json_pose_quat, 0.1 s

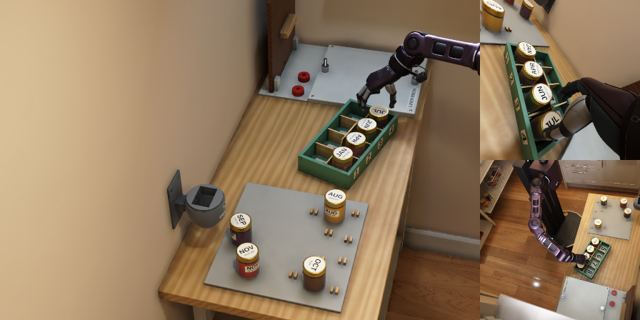R 520 -485 114, 0 0 -100, 86 50 0, 62, tips 13 2 105, 20 77 105, 6 76 105, -9 34 54, -18 33 49. Base. Camera 37 1151 1417, 37 -66 -66, -89 -45 -4
{"arm": {"position": [0.520, -0.485, 0.114], "rotation": [0.001, 0.499, 0.867, -0.001], "gripper": 0.062, "thumb": [0.013, 0.002, 0.105], "index": [0.020, 0.077, 0.105], "middle": [0.006, 0.076, 0.105], "ring": [-0.009, 0.034, 0.054], "little": [-0.018, 0.033, 0.049]}, "base": [0.000, 0.000, 0.000]}

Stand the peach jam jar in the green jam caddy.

{"arm": {"position": [0.516, -0.432, 0.129], "rotation": [0.001, 0.499, 0.867, 0.000], "gripper": 0.064, "thumb": [0.013, 0.001, 0.105], "index": [0.020, 0.078, 0.105], "middle": [0.006, 0.077, 0.105], "ring": [-0.009, 0.035, 0.055], "little": [-0.017, 0.032, 0.049]}}
